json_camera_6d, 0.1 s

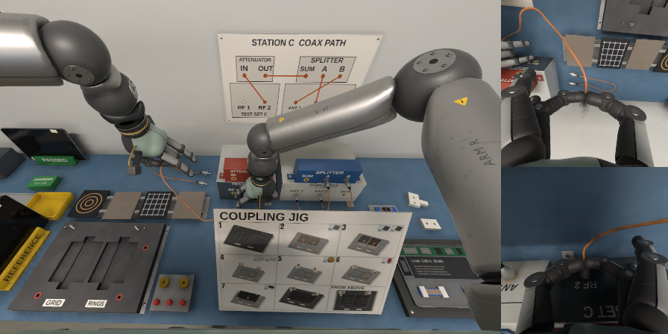R 30 118 695, 0 57 82, -100 1 -1, 0, tips 0 -10 131, 23 78 145, 0 6 133, -23 78 146. L -236 -4 541, 0 52 85, -100 -1 1, 0, tips 0 10 129, 23 -79 145, 0 -6 131, -23 -80 145. Base. Head 0 49. Camera 646, 0 -66 -75
{"right": {"position": [0.030, 0.118, 0.695], "rotation": [0.014, 0.820, -0.572, -1.000, 0.012, -0.007], "gripper": 0.000, "thumb": [0.000, -0.010, 0.131], "index": [0.023, 0.078, 0.145], "middle": [0.000, 0.006, 0.133], "ring": [-0.023, 0.078, 0.146]}, "left": {"position": [-0.236, -0.004, 0.541], "rotation": [-0.017, 0.854, -0.520, -1.000, -0.014, 0.009], "gripper": 0.000, "thumb": [0.000, 0.010, 0.129], "index": [0.023, -0.079, 0.145], "middle": [0.000, -0.006, 0.131], "ring": [-0.023, -0.080, 0.145]}, "base": [0.000, 0.000, 0.000], "head": [0.001, 0.850]}

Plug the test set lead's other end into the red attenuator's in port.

{"right": {"position": [0.028, 0.104, 0.700], "rotation": [0.013, 0.840, -0.543, -1.000, 0.007, -0.013], "gripper": 0.000, "thumb": [0.000, 0.013, 0.111], "index": [0.023, 0.077, 0.145], "middle": [0.000, -0.028, 0.098], "ring": [-0.023, 0.078, 0.146]}, "left": {"position": [-0.237, -0.005, 0.542], "rotation": [-0.017, 0.853, -0.521, -1.000, -0.014, 0.010], "gripper": 0.000, "thumb": [0.000, -0.001, 0.121], "index": [0.023, -0.078, 0.145], "middle": [0.000, 0.011, 0.119], "ring": [-0.023, -0.080, 0.144]}, "base": [0.000, 0.000, 0.000], "head": [0.000, 0.850]}
